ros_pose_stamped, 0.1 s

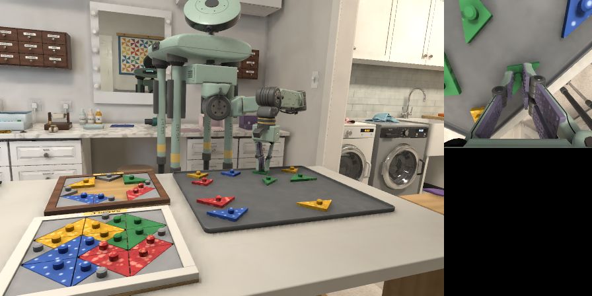R 546 36 35, 0 0 -100, -87 -50 0, 13. Base. Camera 1373 -589 293, -86 47 -19, 47 88 4
pose: {position: {x: 0.5458, y: 0.0362, z: 0.0354}, orientation: {x: -0.866, y: 0.500, z: 0.000, w: 0.001}}
gripper: {position: 0.0125}
base: {forward: 0.0000, left: 0.0000, turn_left: 0.000}

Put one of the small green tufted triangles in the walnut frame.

pose: {position: {x: 0.5458, y: 0.0363, z: 0.0484}, orientation: {x: -0.866, y: 0.500, z: 0.000, w: 0.001}}
gripper: {position: 0.0000}
base: {forward: 0.0001, left: 0.0000, turn_left: 0.000}
